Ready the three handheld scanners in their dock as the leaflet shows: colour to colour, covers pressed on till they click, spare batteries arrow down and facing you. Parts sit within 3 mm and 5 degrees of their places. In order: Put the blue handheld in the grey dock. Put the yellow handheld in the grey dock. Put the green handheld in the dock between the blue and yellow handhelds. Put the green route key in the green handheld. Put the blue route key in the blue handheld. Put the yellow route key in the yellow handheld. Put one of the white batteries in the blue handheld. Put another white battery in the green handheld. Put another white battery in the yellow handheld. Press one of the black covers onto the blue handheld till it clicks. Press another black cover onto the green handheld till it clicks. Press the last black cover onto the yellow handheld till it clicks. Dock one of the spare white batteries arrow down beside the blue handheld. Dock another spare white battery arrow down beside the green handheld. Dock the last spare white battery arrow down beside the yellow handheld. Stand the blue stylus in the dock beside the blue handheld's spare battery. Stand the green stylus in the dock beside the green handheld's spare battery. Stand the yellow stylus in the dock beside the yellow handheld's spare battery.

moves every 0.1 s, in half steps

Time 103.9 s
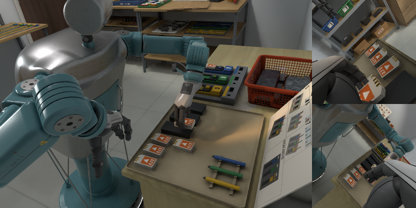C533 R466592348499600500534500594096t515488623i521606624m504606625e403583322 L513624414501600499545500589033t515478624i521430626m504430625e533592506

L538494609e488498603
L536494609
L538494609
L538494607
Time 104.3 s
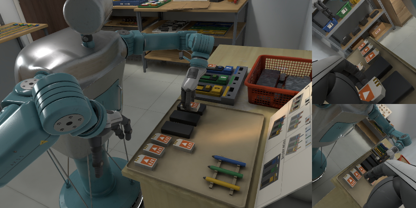C533 R466592348500600500534500594096t515488623i521606624m504606625e403583322 L522623440500600499546501589033t515478624i521430626m504430625e529591529

L538494607
L538496609
L538498609502502500500
L538498609e452480575
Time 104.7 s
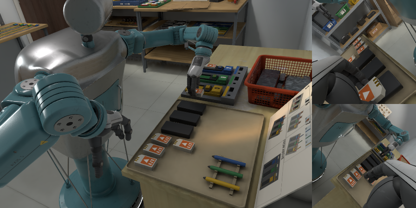C533 R466592348499600500534500594096t515488623i521606624m504606625e403583322 L530622463500600500546500589033t515478624i521431626m504430625e521590547

L538498607e453478565
L538500607e452480559
L536500607
L536500607
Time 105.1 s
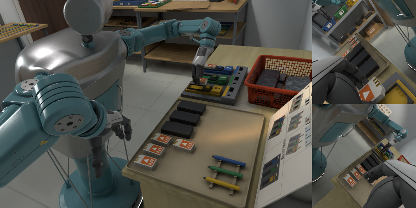C533 R466592348499600500534500594096t515488623i521606624m504606625e403583322 L538621486500600500547500588033t515478624i521431626m504430625e510585561

L538500607
L538502607500502500500
L535508601
L525524572
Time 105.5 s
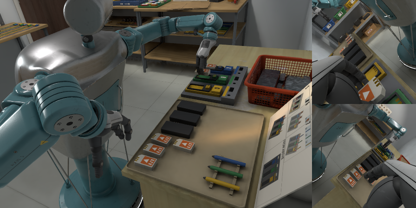C533 R466592348499600500534500594096t515488623i521606624m504606625e403583322 L546622508500600499548501588033t515478624i521431626m504430625e503583567

L515538541
L507530519
hold
hold
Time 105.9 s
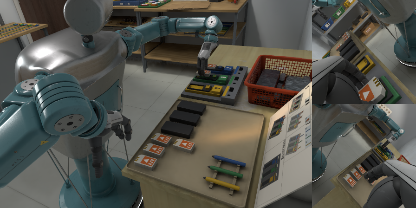C533 R466592348499600500534500594096t515488623i521606624m504606625e403583322 L548627514500600499548501588033t515478624i521431626m504430625e501583568

L500500498
hold
hold
L500502500
L498504498
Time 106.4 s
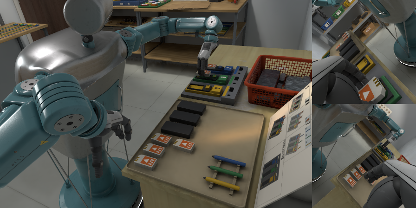C533 R466592348499600500534500594096t515488623i521606624m504606625e403583322 L548628514500600500548500588033t515478624i521431626m504430625e502583568

L498508498
L500510500
L500512502500502502500
L500510500
